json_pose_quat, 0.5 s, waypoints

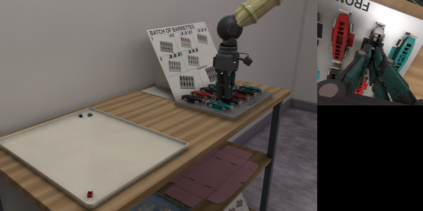R 562 -473 57, 0 0 -100, 9 100 0, 9. Base. Camera 157 535 411, 53 -77 -35, -82 -57 -1
{"arm": {"position": [0.562, -0.473, 0.057], "rotation": [0.002, 0.047, 0.999, 0.001], "gripper": 0.009}, "base": [0.000, 0.000, 0.000]}

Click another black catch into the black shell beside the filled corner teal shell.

{"arm": {"position": [0.563, -0.473, 0.078], "rotation": [0.003, 0.048, 0.999, 0.002], "gripper": 0.000}, "base": [0.000, 0.000, -0.001]}
